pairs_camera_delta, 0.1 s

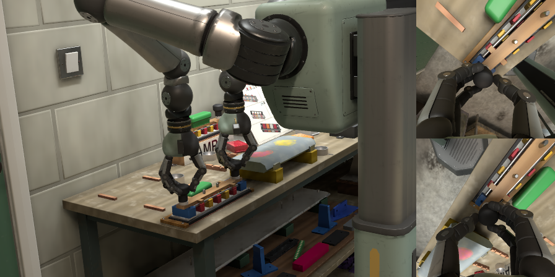R 79 67 1713, 5 97 24, -99 7 -7, 30, tips 0 -19 144, 23 13 145, 0 28 147, -23 9 142. L -62 122 1535, 6 97 25, 100 -7 3, 34, tips 0 22 144, 23 -13 144, 0 -30 147, -23 -12 144. Base. Camera 585, -6 -97 -25

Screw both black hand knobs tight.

R: position x=-1 y=-1 z=+0 rotation rx=+0.3 ry=+0.2 rz=-0.1 grip=-15 thumb thumb_x=+0 thumb_y=+27 thumb_z=-13 index index_x=+0 index_y=-10 index_z=-4 middle middle_x=+0 middle_y=-31 middle_z=-11 ring ring_x=+0 ring_y=-4 ring_z=-2 | L: position x=+0 y=+0 z=+0 rotation rx=+0.1 ry=+0.4 rz=+0.1 grip=+1 thumb thumb_x=+0 thumb_y=+0 thumb_z=-1 index index_x=+0 index_y=-1 index_z=+0 middle middle_x=+0 middle_y=-1 middle_z=+0 ring ring_x=+0 ring_y=-3 ring_z=+0 | base forward=+0 left=+0 turn_left=+0.0
